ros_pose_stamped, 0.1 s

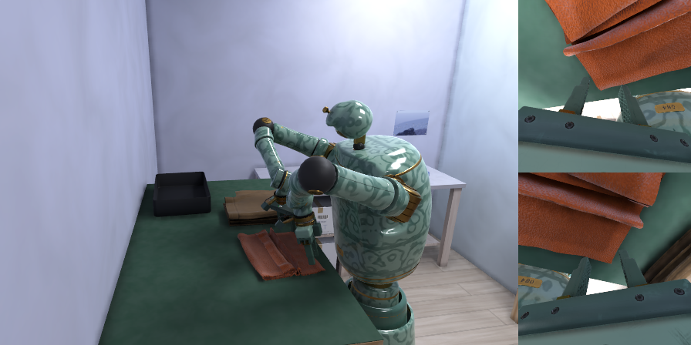R 329 -125 47, -19 -14 -97, 59 -81 0, 45. L 304 112 46, -23 14 -96, -50 -87 -1, 45. Base. Camera 685 1132 677, -18 -94 -30, -98 18 1
right_pose: {position: {x: 0.3290, y: -0.1250, z: 0.0468}, orientation: {x: 0.943, y: 0.309, z: -0.113, w: 0.037}}
right_gripper: {position: 0.0448}
left_pose: {position: {x: 0.3039, y: 0.1120, z: 0.0462}, orientation: {x: -0.957, y: 0.257, z: 0.132, w: 0.040}}
left_gripper: {position: 0.0449}
base: {forward: 0.0000, left: 0.0000, turn_left: 0.000}

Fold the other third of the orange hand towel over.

right_pose: {position: {x: 0.3250, y: -0.1240, z: 0.0315}, orientation: {x: 0.945, y: 0.305, z: -0.110, w: 0.038}}
left_pose: {position: {x: 0.3014, y: 0.1117, z: 0.0304}, orientation: {x: -0.957, y: 0.257, z: 0.128, w: 0.036}}
base: {forward: 0.0001, left: 0.0000, turn_left: 0.000}
